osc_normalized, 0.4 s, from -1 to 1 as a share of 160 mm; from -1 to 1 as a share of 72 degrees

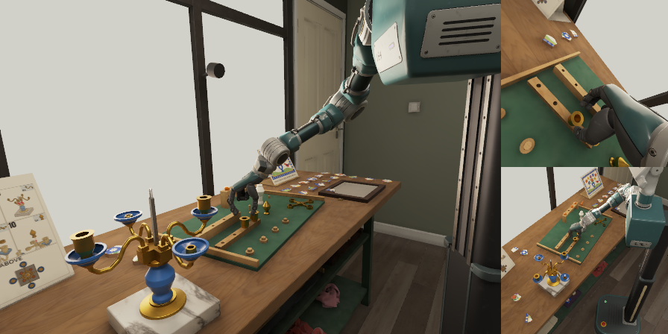R 440 -290 85, 0 -1 -100, 100 -9 0, 42, tips 15 19 124, 24 75 125, 7 76 126, -10 40 66, -21 39 59. Base. Camera 248 553 399, 19 -96 -19, -98 -18 -4

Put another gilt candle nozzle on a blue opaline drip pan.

[-0.001, -0.002, -0.028, -0.002, 0.002, 0.000, 0.13, 0.000, 0.000, 0.000, 0.000, 0.000, 0.000, 0.000, 0.000, 0.000, 0.000, 0.000, 0.000, 0.000, 0.000, 0.000, 0.000, 0.000, 0.000]
